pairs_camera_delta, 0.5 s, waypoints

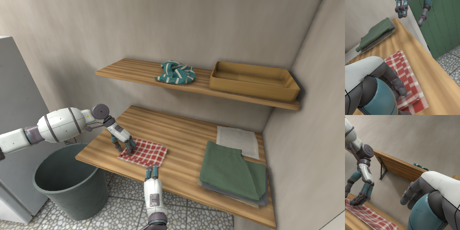R -87 283 710, -9 -1 100, -2 -100 -1, 69, tips 21 13 153, 30 102 155, 6 103 154. L -275 198 924, -2 82 57, -96 -18 23, 34, tips 22 -31 153, 30 -85 154, 6 -86 154. Base. Camera 1504, 2 -82 -57

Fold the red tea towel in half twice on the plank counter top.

R: grip=-1 thumb thumb_x=+0 thumb_y=+0 thumb_z=+0 index index_x=+0 index_y=+0 index_z=+0 middle middle_x=+0 middle_y=+1 middle_z=+0 | L: grip=-8 thumb thumb_x=+0 thumb_y=-3 thumb_z=+0 index index_x=+0 index_y=+3 index_z=+0 middle middle_x=+0 middle_y=+3 middle_z=+0 | base forward=+0 left=+0 turn_left=+0.0
